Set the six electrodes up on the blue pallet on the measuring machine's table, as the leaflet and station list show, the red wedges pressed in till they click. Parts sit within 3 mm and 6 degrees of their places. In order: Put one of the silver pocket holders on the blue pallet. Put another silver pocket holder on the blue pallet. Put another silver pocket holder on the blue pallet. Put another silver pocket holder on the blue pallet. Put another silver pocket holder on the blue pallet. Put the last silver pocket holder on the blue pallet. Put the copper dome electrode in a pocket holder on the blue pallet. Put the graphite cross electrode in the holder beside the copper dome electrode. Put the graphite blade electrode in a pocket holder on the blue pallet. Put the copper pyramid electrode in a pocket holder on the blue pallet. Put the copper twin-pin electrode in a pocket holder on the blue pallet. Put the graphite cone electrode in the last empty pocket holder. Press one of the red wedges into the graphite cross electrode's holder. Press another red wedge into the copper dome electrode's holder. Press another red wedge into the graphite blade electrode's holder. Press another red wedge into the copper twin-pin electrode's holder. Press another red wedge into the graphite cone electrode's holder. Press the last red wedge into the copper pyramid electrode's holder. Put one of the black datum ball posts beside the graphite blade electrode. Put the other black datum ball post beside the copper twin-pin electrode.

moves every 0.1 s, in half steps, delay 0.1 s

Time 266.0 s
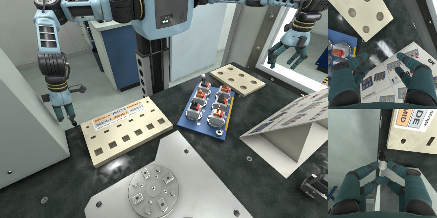C545 R401615356481597483565499424013t518486630i519516631m481505627r481494627e388541436 L621586402500600500599500490060t519538631i519462631m481462631r481538631e609540477

R560444498502486500500e502506486
R604470492504476497500
R640486486505468495500
R660496484509462492500
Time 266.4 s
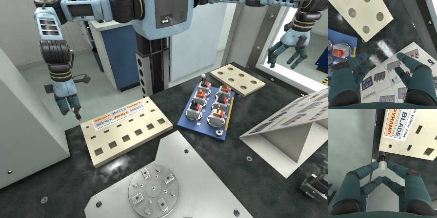C545 R414606355483597482572500430013t518486630i519516631m481505627r481494627e388542434 L621586402500600500599499490060t519538631i519462631m481462631r481538631e609540477

R668498485510460490500
R670498487512460490500
R670496487515462491500
R670498487515462491500
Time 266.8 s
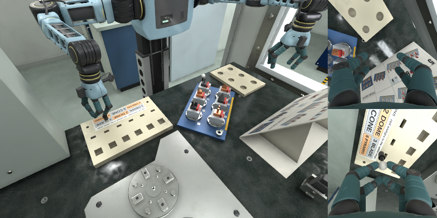C545 R443605352492599486586500449013t518486630i519516631m481505627r481494627e393542418 L621586402501600500599499490060t519538631i519462631m481462631r481538631e609540477

R670498487511460494500
R670498487507460495500
R670498487504460497500
R673498488498460498500e621510412
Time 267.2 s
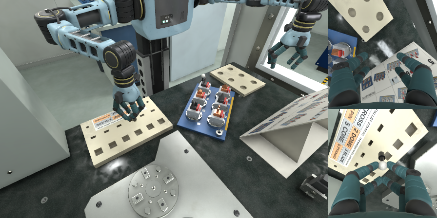C545 R473605349497600492596501471013t518486630i519516631m481505627r481494627e408545398 L621586402501600500599499490060t519538631i519462631m481462631r481538631e609540477

R671498488494460499500e627506425
R671496488488460500500e631500438
R670498487484462499500
R670498487481462497500
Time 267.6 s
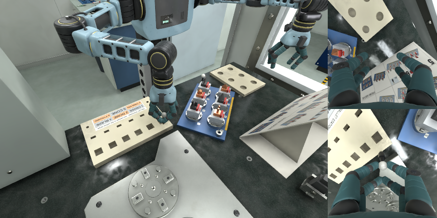C545 R503605346499599488600501495013t518486630i519516631m481505627r481494627e430546383 L621586402501600500599499490060t519538631i519462631m481462631r481538631e609541477

R671498488481460497500
R669498489481460495500
R666498487483460495500
R652498488487464496500
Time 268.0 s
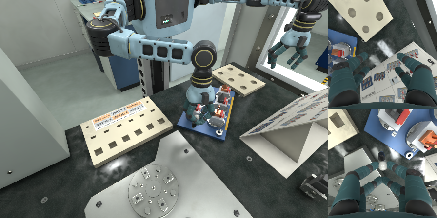C545 R533605343503598479598501519013t518486630i519516631m481505627r481494627e455547378 L621586402501600500599499490060t519538631i519462631m481462631r481538631e609540477

R630500489491470497500
R586510493493480497500
R542518497495488497500
R512516498
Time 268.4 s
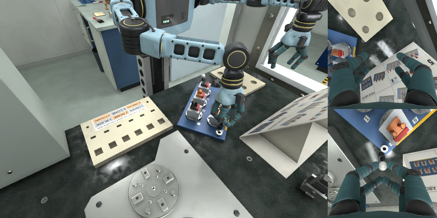C545 R555606342508597476594501535013t518486630i519516631m481505627r481494627e478548382 L622586402500600500599500490060t519538631i519462631m481462631r481538631e609540478

R500510498t500519492i500468482
Rt500513495i500476488m500488494r500512494
Rt500508498i500484493m500496498r500504499
hold
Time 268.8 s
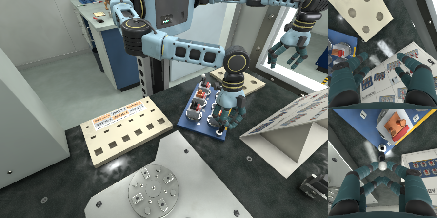C545 R556608341509597476593500536013t518486630i519516631m481505627r481494627e479549383 L621586402500600500599500490060t519538631i519462631m481462631r481538631e609540478

Rm500495498
Ri500485494
hold
hold
R496498503
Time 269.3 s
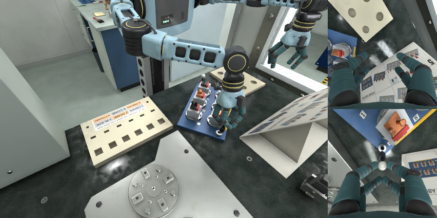C545 R556609341509596475593500536014t518485631i519515631m481506628r481493628e479549383 L621586402500600500599500490060t519538631i519462631m481462631r481538631e609540478

R494498501
hold
hold
hold
hold
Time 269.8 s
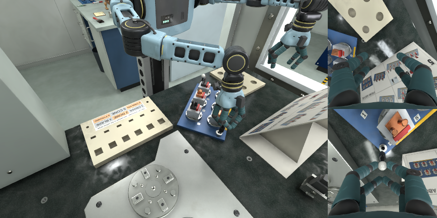C545 R555609341509596475593500536014t518485631i519515631m481506628r481493628e479549383 L621586402500600500599500490060t519538631i519462631m481462631r481538631e609540478

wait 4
R495500509
R495504515
R494506513
R497510507
R498512502502500500500
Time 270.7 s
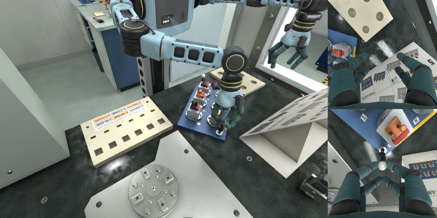C545 R555609342509596475593500536014t518485631i519515631m481506628r481493628e477550382 L621586402500600500599500490060t519538631i519462631m481462631r481538631e609540478

R498512502
R498508502
hold
hold
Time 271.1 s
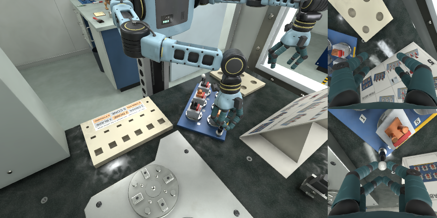C545 R555611342509597476593500536014t518485631i519515631m481506628r481493628e478551382 L621586402500600500599500490060t519538631i519462631m481462631r481538631e609540478

hold
R498506502
R498514502t500508497i500489496m500496498r500504498
Rt500503499i500496498m500499499r500501499
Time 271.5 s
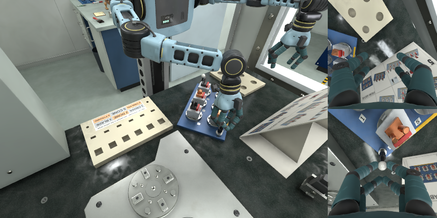C545 R555612342509597476593500536014t518485631i519515631m481506628r481493628e478551383 L621586402500600500599500490060t519538631i519462631m481462631r481538631e609540478

R496506503t500499500i500501500m500501500r500499500
Rt500497500i500503500m500503500r500497500
Rt500495500i500504500m500505500r500495500
Rt500491500i500509500m500513502r500488502
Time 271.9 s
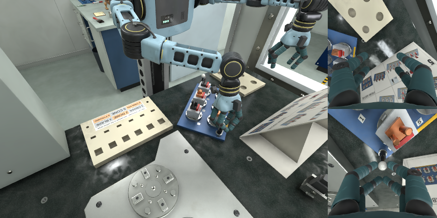C545 R555614343509597476593500536019t518483631i519518631m481508628r481491628e478552383 L621586402500600500599500490060t519538631i519462631m481462631r481538631e609540478

Rt500493500m500513503r500487503
Rt500496500i500503501m500511503r500489503
Ri500500501m500507501
Ri500499500r500496501
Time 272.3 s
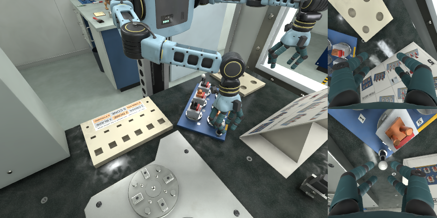C545 R555614342509597476593500536033t518475631i519525631m481521631r481479631e478552383 L621586402500600500599500490060t519538631i519462631m481462631r481538631e609540478

hold
hold
R498482502
R492462503t500499500i500501500m500502501r500498500
R470430511502500500500
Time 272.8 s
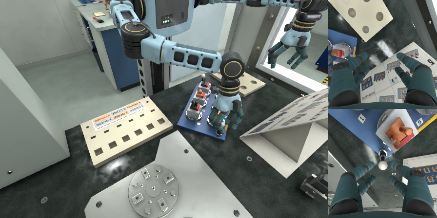C545 R555613343509597476593500536032t518475631i519524631m481523631r481477631e478551383 L621586402500600500599500490060t519538631i519462631m481462631r481538631e609540478

R438406519506500501500t500495500i500506500m500506501r500494500
R392390533513500504500t500487500i500513500m500513500r500487500
R355388544517500507500t500495500i500505500m500505500r500495500e373450484 Le497500492
R332404550522500510500t500487500i500514500m500514500r500486500
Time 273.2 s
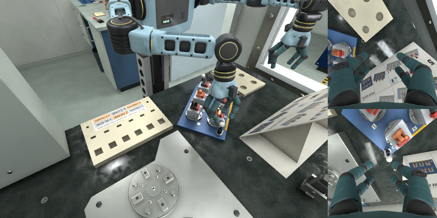C545 R546599345509597479593499536043t518470631i519529631m481529632r481471631e467545379 L621586402500600500599500490060t519538631i519462631m481462631r481538631e609540478

R326426553522500510500t500496500i500506500m500506500r500494500
R327458555524500512500t500485500i500516500m500516500r500484500
R335482553522500512500t500486500i500515500m500515500r500485500
R363500542520500511500
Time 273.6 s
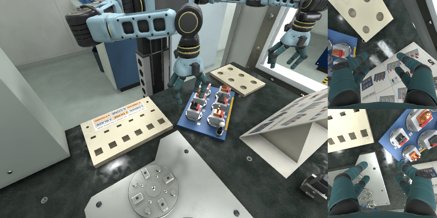C545 R516585354505599490593499536064t518459632i519540631m481540632r481460632e440540380 L621586402500600500599500490060t519538631i519462631m481462631r481538631e609540477

R400508532516500507500t500494499
R445508520
R475504510m500502499
hold
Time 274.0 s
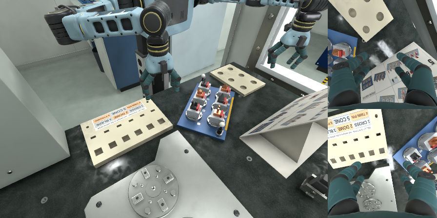C545 R497585361501600499593499536088t518447631i519552631m481552632r481448632e424541386 L621586402500600500599500490060t519538631i519462631m481462631r481538631e609540477

hold
hold
hold
hold
hold
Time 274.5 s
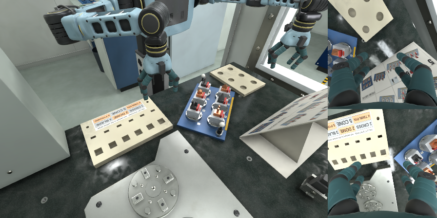C545 R496586361500600500593500536089t518447631i519552631m481553631r481448632e424541386 L621586402500600500599500490060t519538631i519462631m481462631r481538631e609540477

R503500504
hold
hold
hold
hold
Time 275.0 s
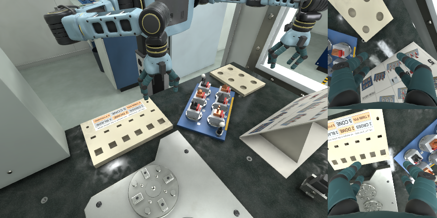C545 R496586361500600500593500536089t518447631i519552631m481553631r481448632e424541386 L621586402500600500599500490060t519538631i519462631m481462631r481538631e609540477

hold
hold
hold
hold
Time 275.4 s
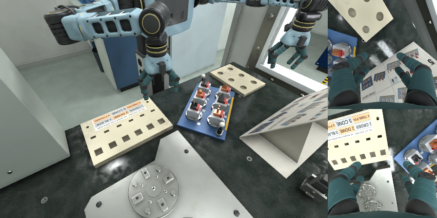C545 R496586361500600500593500536089t518447631i519552631m481553631r481448632e424541386 L621586402500600500599500490060t519538631i519462631m481462631r481538631e609540477

hold
hold
hold
hold
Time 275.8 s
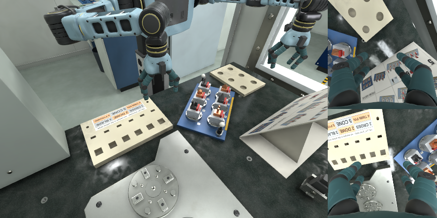C545 R496586361500600500593500536089t518447631i519552631m481553631r481448632e424541386 L621586402500600500599500490060t519538631i519462631m481462631r481538631e609540477

done
